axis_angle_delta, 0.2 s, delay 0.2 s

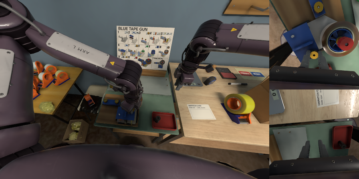R 484 -207 1033, 0 -1 -100, -100 0 0, 25. L 346 41 961, 0 0 -100, 88 -48 0, 22. Base. Head 6 53. Camera 130 6 1438, 60 6 -80, 10 -100 0

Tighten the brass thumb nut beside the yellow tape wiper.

right position: 0.0 0.0 0.0
left position: 0.1 0.0 0.0; rotation: 0.00 0.00 -1.00 54.9; gripper: 1.2
base: 0.0 0.0 0.0
head: 0.1 0.0
